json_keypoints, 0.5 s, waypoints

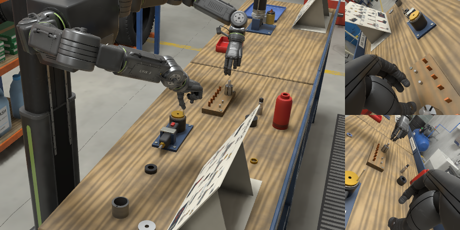R 469 19 193, -1 17 -99, 22 96 16, 15, tips 13 20 104, 13 59 105, 5 36 62, -8 34 55, -18 33 50. L 427 457 132, 0 -2 -100, -27 96 -2, 24, tips 13 -21 104, 20 -57 105, 5 -58 106, -8 -34 55, -18 -33 51. Base. Camera 1070 -1224 920, -41 77 -49, 87 48 4
{"right": {"points": [470.5, -1.8, 311.1, 465.0, 2.0, 190.0, 472.6, 35.4, 195.7], "thumb": [12.7, 20.4, 104.1], "index": [12.8, 58.8, 104.9], "middle": [5.5, 36.4, 62.2], "ring": [-8.0, 33.6, 55.2], "little": [-17.7, 32.9, 50.4]}, "left": {"points": [427.1, 458.9, 251.7, 421.3, 478.0, 131.3, 433.2, 436.2, 132.0], "thumb": [12.6, -21.4, 104.3], "index": [19.8, -57.5, 105.4], "middle": [5.5, -57.6, 105.5], "ring": [-8.4, -33.9, 55.3], "little": [-18.0, -32.8, 50.6]}, "base": [0.0, 0.0, 0.000]}

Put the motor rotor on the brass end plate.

{"right": {"points": [470.7, -2.1, 311.0, 465.1, 1.8, 189.9, 472.8, 35.3, 195.6], "thumb": [12.8, 20.6, 104.2], "index": [12.7, 58.7, 104.8], "middle": [5.5, 36.5, 62.4], "ring": [-8.0, 34.1, 54.3], "little": [-17.5, 33.0, 50.0]}, "left": {"points": [431.2, 475.7, 236.1, 423.5, 496.4, 116.1, 438.5, 455.4, 116.0], "thumb": [12.7, -21.3, 105.0], "index": [19.9, -57.2, 105.9], "middle": [5.5, -57.8, 105.6], "ring": [-8.4, -33.9, 55.0], "little": [-17.8, -32.8, 50.6]}, "base": [0.1, 0.1, 0.000]}
